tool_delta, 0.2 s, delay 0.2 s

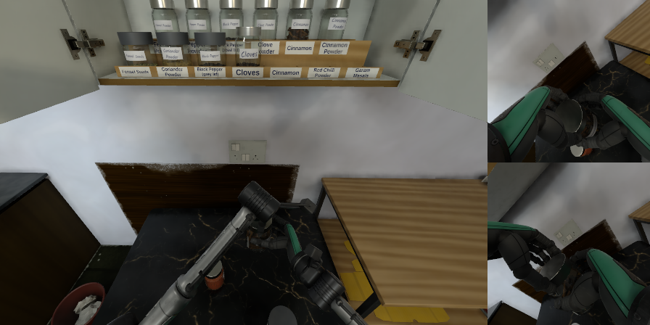R 53 500 347, -88 24 41, 42 -1 91, 74, tips 15 3 125, 21 91 126, 4 92 125, -12 90 122, -28 89 109. L 50 461 347, 0 100 0, -7 0 -100, 65, tips 15 -9 125, 21 -89 125, 4 -90 125, -13 -83 122, -28 -84 109. Base. Head 0 36. Camera 1530, 0 58 81, 100 0 0

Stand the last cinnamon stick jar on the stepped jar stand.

R500501498500500500485t501547491i500475499m500487499r501493500l500502500 L502501500500500500486t501481498i499511500m500507499r501502500 B500500500
